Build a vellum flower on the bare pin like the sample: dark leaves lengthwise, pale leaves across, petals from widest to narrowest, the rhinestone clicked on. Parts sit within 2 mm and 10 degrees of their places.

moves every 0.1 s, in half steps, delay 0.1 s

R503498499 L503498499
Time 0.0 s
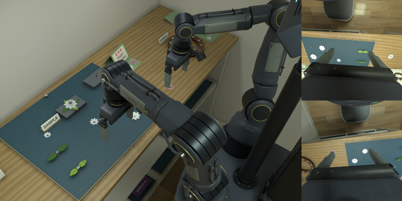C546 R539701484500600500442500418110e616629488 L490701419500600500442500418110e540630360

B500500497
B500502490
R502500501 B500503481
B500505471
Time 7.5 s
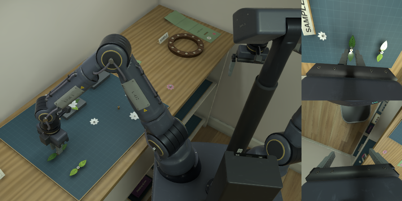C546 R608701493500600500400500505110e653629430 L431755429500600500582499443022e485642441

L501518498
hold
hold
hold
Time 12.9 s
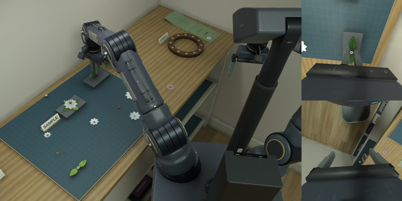C546 R608701493500600500400500505110e653629430 L453748536500600500416500554012e487660472

hold
hold
L503500499
L504504499500502500500
L504506499
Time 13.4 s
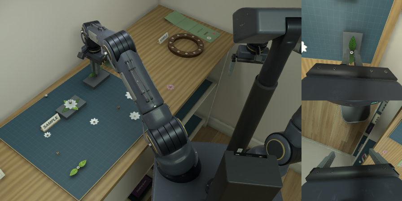C546 R608701493500600500400500505110e653629430 L453748536500600500416500555012e487660472

L504508499
L503508499
L501508498
L501508498
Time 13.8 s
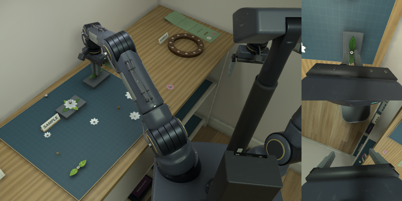C546 R608701493500600500400500505110e653629430 L453751537500600500417500555012e487661473

L503508499
L503508499
L501508496
L501508496
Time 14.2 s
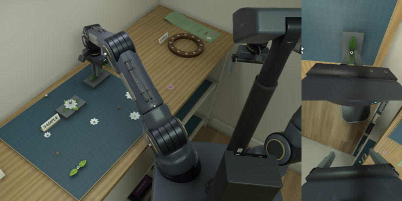C546 R608701493500600500400500505110e653629430 L453753537500600500417500555012e486662473

L503508499
L503508499
L501508498
L501506498500500500510
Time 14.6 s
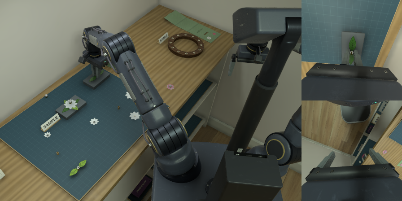C546 R608701493500600500400500505110e653629430 L453755537500600500417500555012e486663474

hold
hold
hold
hold
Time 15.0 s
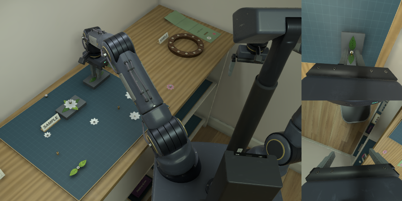C546 R608701493500600500400500505110e653629430 L453756537500600500417500555022e486663474

hold
hold
hold
L501480496
L503462492
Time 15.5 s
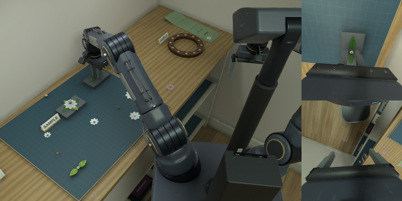C546 R608701493500600500400500505110e653629430 L453756537500600500417500555022e486663474

L502450473
L502448450500498500500
L502460437500490500500
L502476435500478500500
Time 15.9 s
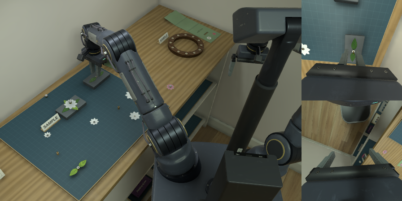C546 R608701493500600500400500505110e653629430 L453746530500600500416500554022e487653465

L504488444500456500500
L502490448500438500500
L504492444500432500500
L502494435500428500500
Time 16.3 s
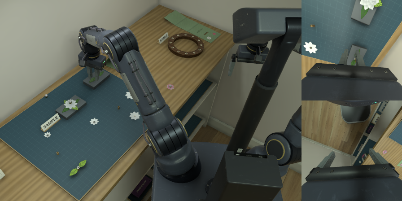C546 R608701493500600500400500505110e653629430 L453743518500600500402500522022e490646458

L502496423500428500500
L502498410500428500500
L503498406500430500500
L503498402498430499500
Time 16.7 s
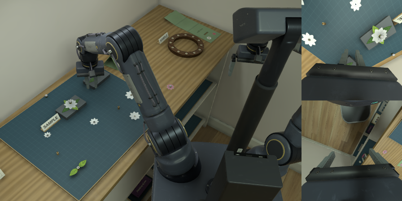C546 R608701493500600500400500505110e653629430 L453743501500600501405500469022e494639448

L503498400498428499500
L503498402500430500500
L502496399500428500500
L501496401500430500500
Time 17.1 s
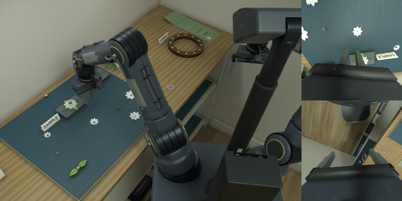C546 R608701493500600500400500505110e653629430 L453743480500600500433500425022e497634436

L503498400500428500500
L503500400500428500500
L502498399498428499500
L502498399498428499500
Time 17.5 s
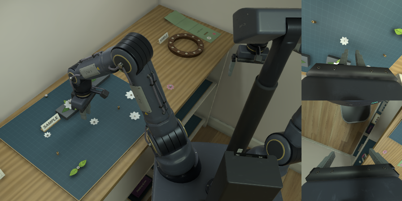C546 R608701493500600500400500505110e653629430 L453743460500600500480500402022e501631425

L503498402500428500500
L503500406500430500500
L502500418500430500500
L502500431500430500500
